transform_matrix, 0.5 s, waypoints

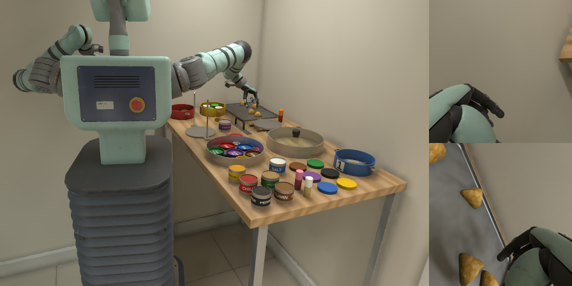R 513 -578 50, -40 -10 -91, 23 -97 0, 27, tips 12 12 104, 12 67 105, 6 36 62. L 432 151 217, 0 -1 -100, -99 17 0, 28, tips 13 -12 104, 13 -67 106, 6 -37 62. Base. Camera -1052 -157 503, 91 -13 -38, -13 -99 3
right matrix: 0.888 0.228 -0.398 0.513 0.207 -0.974 -0.096 -0.578 -0.410 0.003 -0.912 0.050; gripper: 0.027; thumb: 0.012 0.012 0.104; index: 0.012 0.067 0.105; middle: 0.006 0.036 0.062
left matrix: -0.171 -0.985 0.002 0.432 -0.985 0.171 -0.008 0.151 0.007 -0.003 -1.000 0.217; gripper: 0.028; thumb: 0.013 -0.012 0.104; index: 0.013 -0.067 0.106; middle: 0.006 -0.037 0.062
base: 0.000 0.000 0.000

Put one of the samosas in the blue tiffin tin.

right matrix: 0.893 0.220 -0.393 0.513 0.201 -0.976 -0.089 -0.577 -0.403 0.000 -0.915 0.017; gripper: 0.032; thumb: 0.012 0.009 0.104; index: 0.012 0.070 0.105
left middle: 0.006 -0.037 0.063
